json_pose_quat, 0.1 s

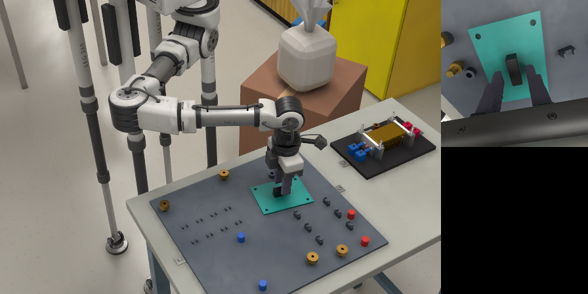R 656 -94 41, 0 0 -100, 90 -43 0, 32. Base. Camera 1258 -885 1038, -54 52 -66, 70 72 0
{"arm": {"position": [0.656, -0.094, 0.041], "rotation": [0.001, 0.845, 0.534, 0.001], "gripper": 0.032}, "base": [0.000, 0.000, 0.000]}

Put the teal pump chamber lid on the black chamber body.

{"arm": {"position": [0.655, -0.093, 0.023]}}
